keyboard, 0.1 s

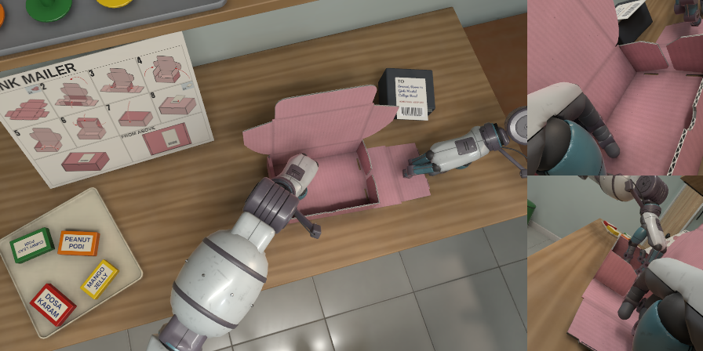R 405 990 298, -32 94 -7, -93 -33 -19, 34, tips 22 21 139, 23 96 141, 9 55 93. L 97 984 261, 0 100 1, -45 1 -89, 11, tips 21 -36 154, 23 -81 155, 9 -54 93. Camera 1007, 2 96 28, 100 -2 0

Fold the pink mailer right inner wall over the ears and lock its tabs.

R> z2 L> f1 x1
